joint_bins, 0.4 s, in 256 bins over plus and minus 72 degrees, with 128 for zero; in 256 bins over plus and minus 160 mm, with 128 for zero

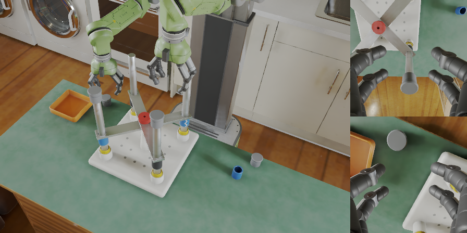R joints 4 -5 64 32 143 112 27, 527 -228 133, 0 0 -100, -39 92 0, 60, tips 18 -38 146, 18 38 147, -18 38 147, -18 -38 147. L joints -10 46 51 15 122 146 41, 646 101 404, 1 0 -100, 1 100 0, 59, tips 18 38 147, 18 -38 147, -18 -38 146, -18 38 146. Torso joints 848. Base. Camera 1333 423 1081, -62 -27 -74, -44 90 4

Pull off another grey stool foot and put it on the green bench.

128 121 133 132 127 130 127 121 128 128 128 128 128 128 128 128 128 128 128 128 127 121 140 126 124 133 125 120 128 128 128 128 128 128 128 128 128 128 128 128 128 178 130 128
